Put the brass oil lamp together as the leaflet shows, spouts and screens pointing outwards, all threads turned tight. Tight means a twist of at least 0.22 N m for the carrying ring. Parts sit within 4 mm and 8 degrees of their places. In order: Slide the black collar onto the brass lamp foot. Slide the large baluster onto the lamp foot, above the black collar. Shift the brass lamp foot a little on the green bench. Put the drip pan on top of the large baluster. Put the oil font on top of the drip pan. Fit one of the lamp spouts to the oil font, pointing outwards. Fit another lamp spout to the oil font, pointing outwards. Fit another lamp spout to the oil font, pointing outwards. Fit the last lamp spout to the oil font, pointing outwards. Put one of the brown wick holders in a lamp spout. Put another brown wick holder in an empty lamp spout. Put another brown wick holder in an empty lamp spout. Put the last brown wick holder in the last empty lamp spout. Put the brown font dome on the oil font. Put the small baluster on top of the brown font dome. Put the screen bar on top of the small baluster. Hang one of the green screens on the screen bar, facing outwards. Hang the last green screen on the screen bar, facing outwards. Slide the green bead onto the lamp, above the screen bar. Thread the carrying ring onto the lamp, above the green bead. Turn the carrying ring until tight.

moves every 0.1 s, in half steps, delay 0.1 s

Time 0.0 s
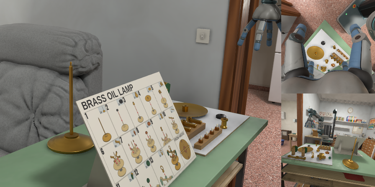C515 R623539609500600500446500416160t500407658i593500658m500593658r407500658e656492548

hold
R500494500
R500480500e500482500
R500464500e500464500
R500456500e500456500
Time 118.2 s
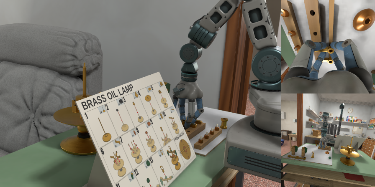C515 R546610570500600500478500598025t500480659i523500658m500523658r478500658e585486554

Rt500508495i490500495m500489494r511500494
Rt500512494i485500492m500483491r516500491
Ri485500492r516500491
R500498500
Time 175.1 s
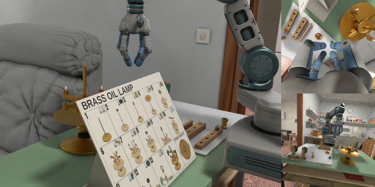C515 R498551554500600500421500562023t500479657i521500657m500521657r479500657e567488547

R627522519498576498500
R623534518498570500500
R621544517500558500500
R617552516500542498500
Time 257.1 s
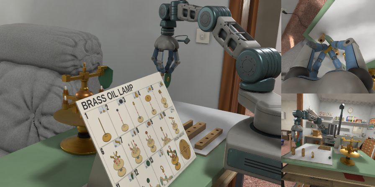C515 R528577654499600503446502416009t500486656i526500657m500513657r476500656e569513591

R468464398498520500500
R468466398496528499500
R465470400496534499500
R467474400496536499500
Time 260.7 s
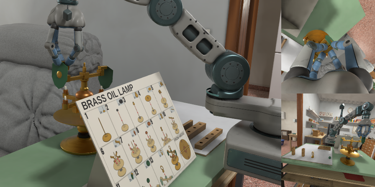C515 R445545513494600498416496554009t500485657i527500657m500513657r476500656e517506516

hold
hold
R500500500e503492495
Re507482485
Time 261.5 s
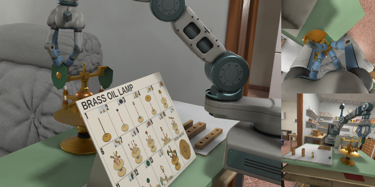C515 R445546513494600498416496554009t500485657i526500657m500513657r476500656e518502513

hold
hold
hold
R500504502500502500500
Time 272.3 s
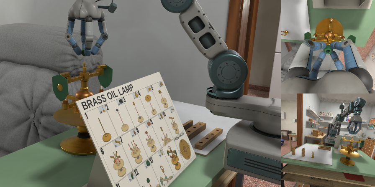C515 R457541533501600500404501471026t500478657i522500657m500523658r477500657e526497525

R500500500500500502500
hold
hold
R500504500
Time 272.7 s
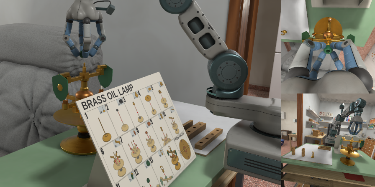C515 R457542532500600500404500471026t500478657i522500657m500523658r477500657e525497524

R500508500
R500510500
R500510500
R500510500
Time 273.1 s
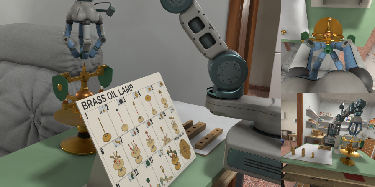C515 R457543532500600500404500471026t500478657i522500657m500523658r477500657e526497524

R500510500
R502512500
R502512500
R500510500
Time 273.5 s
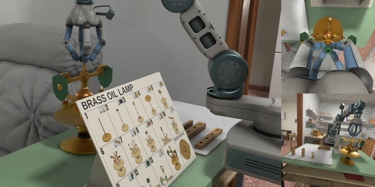C515 R457546532500600500404500471026t500478657i522500657m500523658r477500657e527496525

R500510498
R500510500
R500510500
R500510500
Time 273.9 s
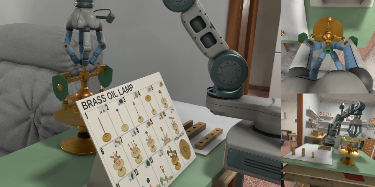C515 R457548532500600500404500471026t500478657i522500657m500523658r477500657e527496525

R500510500
R502512500
R500512502
R498512502
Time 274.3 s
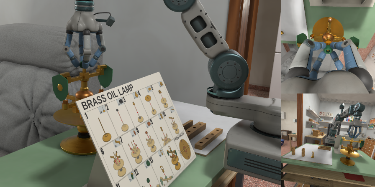C515 R457550532500600500404500471026t500478657i522500657m500523658r477500657e528496525

R500512502e499508512
R500512502t500508497i489500495m500487494r512500495e501512515
R500510500t500507497r511500495
R500506500t500508496i487500494m500487494r511500495
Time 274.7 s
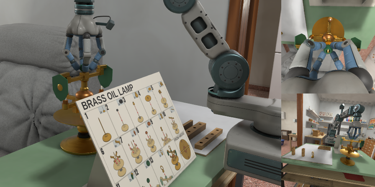C515 R457553532500600500404500471025t500478657i522500657m500523657r478500657e528497527

Rt500507497i489500495m500488495r509500496
Rt500506497i490500495m500489495
hold
R500500500t500505498i493500497m500492497r506500497
Rt500501499i498500499m500498499r502500499
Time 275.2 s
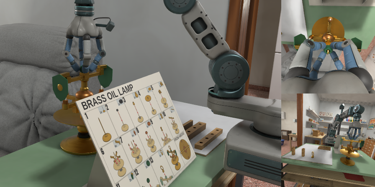C515 R457554532500600500404500471025t500478657i522500657m500523657r478500657e528497527

Rt500499500i501500500m500501500r499500500
Rt500497500i503500500m500503500r497500500
Rt500495500i505500500m500505500r495500500
Rt500492500i508500500m500508500r492500500
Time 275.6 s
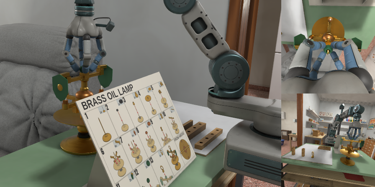C515 R457554532500600500404500471029t500476657i524500657m500524658r476500657e528497527

Ri506500500m500506500r494500500
hold
R500498500t500499500r499500501
R500486500e498492483
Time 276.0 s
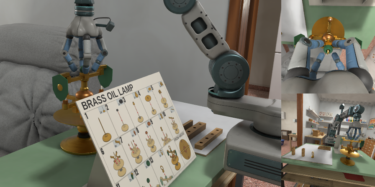C515 R457554532500600500404500471044t500468657i531500657m500531658r469500657e528497527

R503470503e494486462
R509454512500498500500e496490470
R517448533
R534458567500496500500
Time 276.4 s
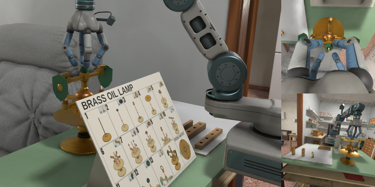C515 R457548533500600500405500470044t500468657i531500657m500532658r469500658e528495522

R547474591500490500500
R550486595500486500500
R550496595500482498500
R552508598500480498500
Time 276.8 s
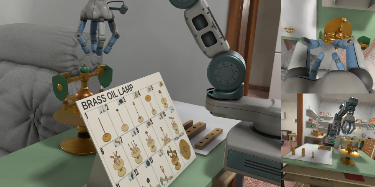C515 R466541550499600500407499464044t500468657i531500657m500532658r469500658e533493530

R552516598500480500500
R552522596500480500500
R551528594500480500500
R549536593500478500500
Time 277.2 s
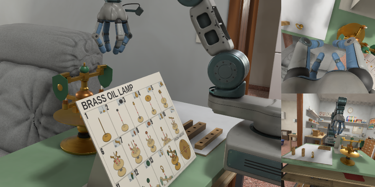C515 R477544571500600500413500450044t500468657i531500657m500532658r469500658e540492540

R547542591500478500500
R546548588500480500500
R544554584500480500500
R541562579502480500500
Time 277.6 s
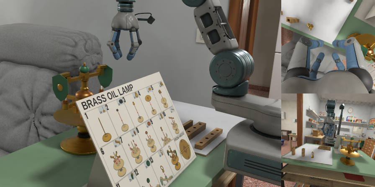C515 R487553591501600499422500437044t500468657i531500657m500532658r469500658e546493551

R540570577502480502500
R537576570502480500500
R533584563500480500500
R527590551500482500500
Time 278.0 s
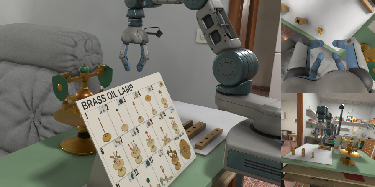C515 R495568608500600499433500426044t500468657i532500657m500532658r469500658e549495560

R523592542502486500500
R516586530502490500500
R509576516502494500500
R503556507
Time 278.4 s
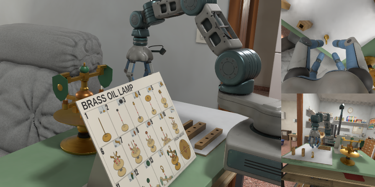C515 R500588617500600499442499419044t500468657i532500657m500532658r469500658e548501569

R502536502
R500516500
hold
hold
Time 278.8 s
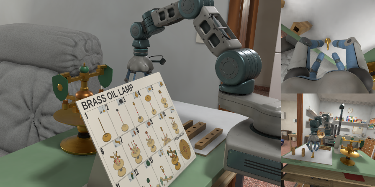C515 R501597618500600500443500418044t500468657i532500657m500532658r469500658e547503571

R498500500
hold
R500506500
R500518500
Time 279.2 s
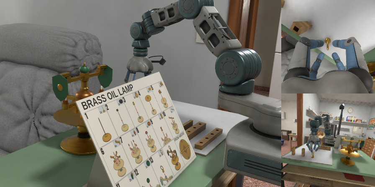C515 R501597618500600500443500418044t500468657i532500657m500532658r469500658e547503571

R498536502500498500500
R498552502
R498560502
R500560502
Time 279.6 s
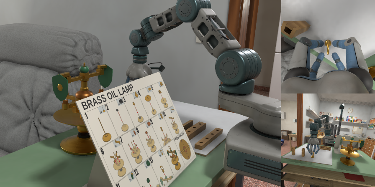C515 R500606618500600500443500417044t500468657i532500657m500532658r469500658e545506573

R500548500
R500532500
R500518498
hold
